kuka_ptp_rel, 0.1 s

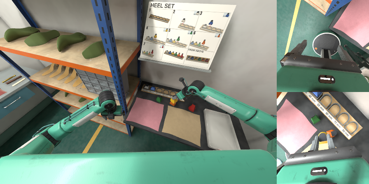R joints 39 60 -54 110 -118 64 9, 575 -306 136, 35 24 -91, 56 -83 0, 27. L joints 31 33 -50 129 51 -115 69, 398 145 155, 0 0 -100, 0 -100 0, 110. Torso joints 743. Base. Camera 131 -3 730, 65 -1 -76, -2 -100 0

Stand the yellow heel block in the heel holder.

R: PTP_REL {A1 1.03, A2 -4.01, A3 0.14, A4 -2.21, A5 -4.90, A6 3.83, A7 9.21}
R: GRIP(17.6)
